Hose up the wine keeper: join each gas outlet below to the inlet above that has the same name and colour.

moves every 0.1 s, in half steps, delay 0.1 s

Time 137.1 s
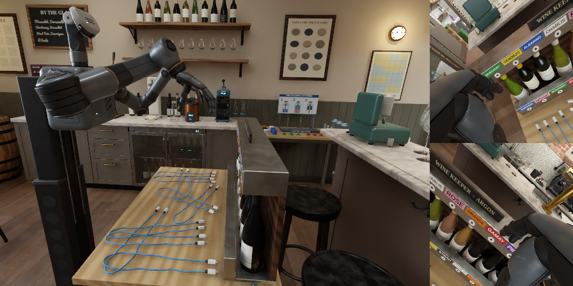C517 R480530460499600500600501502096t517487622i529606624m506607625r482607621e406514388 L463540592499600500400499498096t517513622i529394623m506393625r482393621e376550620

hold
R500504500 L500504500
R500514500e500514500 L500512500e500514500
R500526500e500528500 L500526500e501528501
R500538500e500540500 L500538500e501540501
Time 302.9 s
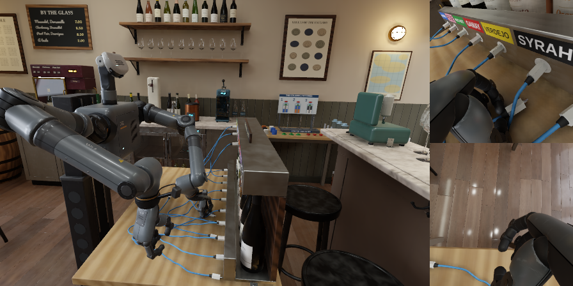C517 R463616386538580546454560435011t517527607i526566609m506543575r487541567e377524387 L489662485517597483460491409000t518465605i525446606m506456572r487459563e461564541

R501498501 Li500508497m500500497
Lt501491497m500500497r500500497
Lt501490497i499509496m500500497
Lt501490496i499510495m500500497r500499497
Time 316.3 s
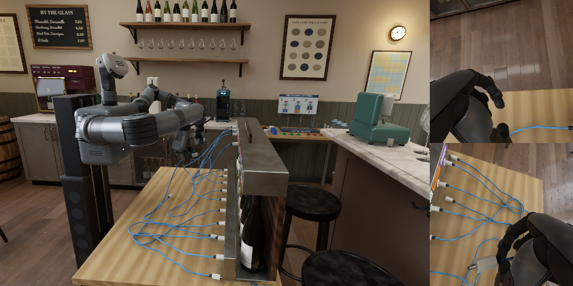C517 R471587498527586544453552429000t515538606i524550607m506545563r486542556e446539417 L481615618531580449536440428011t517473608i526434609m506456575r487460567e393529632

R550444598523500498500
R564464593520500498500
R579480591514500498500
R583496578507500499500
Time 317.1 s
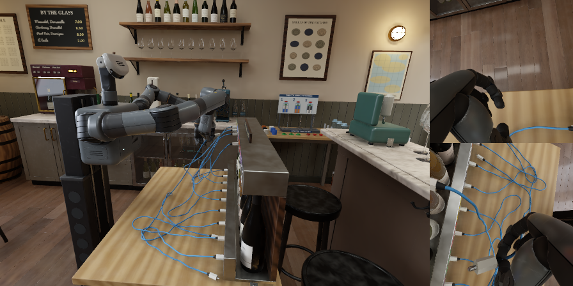C517 R499577532527577557453563438000t515538606i524550607m506545563r486542556e456538448 L481616618531580449536440428011t517473608i526434609m506456575r487460567e393529632

Rt503510496i499491495
Rt503506498i500495497r500501500
Rt503504498i500496498
Rt503505498i500495498
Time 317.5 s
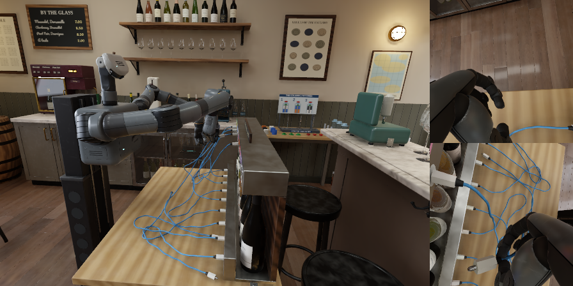C517 R501578532528577558453563438000t515538607i524550608m506545563r486543556e456538448 L481616618531580449536440428011t517473608i526434609m506456575r487460567e393529632

hold
hold
R517502498501506504500
R534504498503512509500
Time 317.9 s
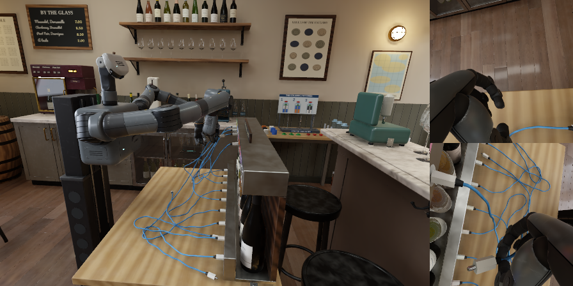C517 R503578532528577557451563439000t515538607i524550608m506545563r486543556e456538449 L481615618531580449536440428011t517473608i526434609m506456575r487460567e393529632

R545508499502514514500
R551510499502516514500
R544508497502514511500t503506498i500494497
R533504497503510509500t503507497i499493496
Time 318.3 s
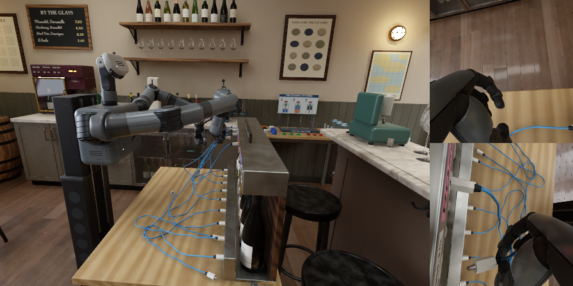C517 R511580531526579556440559446000t515538607i524550608m506545563r486543556e456540457 L481616618531580449536440428011t517473608i526434609m506456575r487460567e393529632

R517500498501506504500t503506497i500494496
R504500499t503506498i500495497
hold
hold
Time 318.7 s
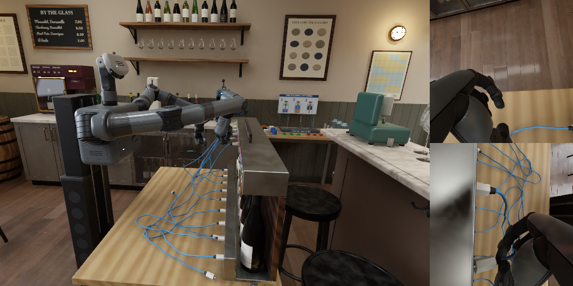C517 R515581531526579555436557448000t515538607i524550608m506545563r486543556e456540460 L481616618531580449536440428011t517473608i526434609m506456575r487460567e393529632

hold
hold
R503498500
R506498500500498500500
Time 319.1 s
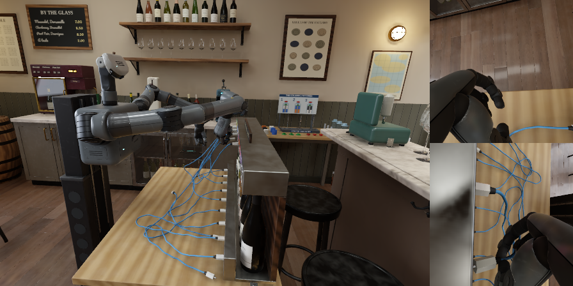C517 R515581531526579555436557448000t515538607i524550609m506545563r486543556e456540460 L481616618531580449536440428011t517473608i526434609m506456575r487460567e393529632

R508498500
R511498500500498497500
R514496501502494485500
R517492501504492475500t503507497i499493496
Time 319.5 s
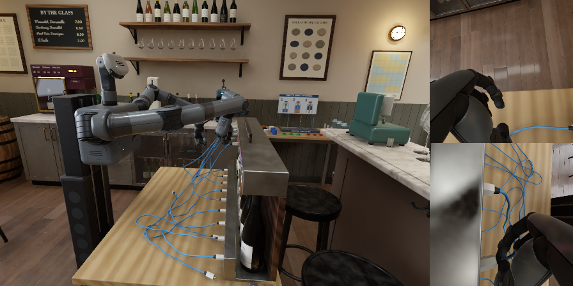C517 R516580531526578556439559447000t515539607i524551609m506545563r486543556e456539460 L481616618531580449536440428011t517473608i526434609m506456575r487460567e393529632

R521492497502494476500t503508496i499491495
R526496495501496483500t504509495i499489493
R528500495500498492500t504510495i499487492
R530502494t505510495i499486491
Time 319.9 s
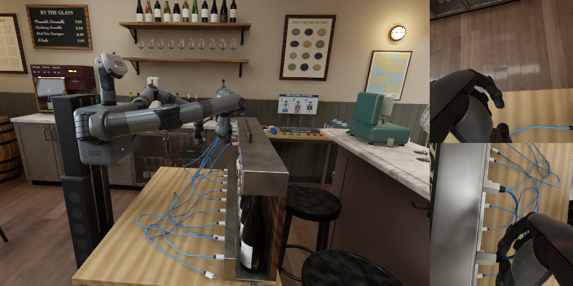C517 R518579532535573559451568445000t514540606i524552610m506545563r486543556e456538457 L480615618531580449536440428011t517473608i526434609m506456575r487460567e393529632

Rt506510495
hold
R523504490500500500500
hold
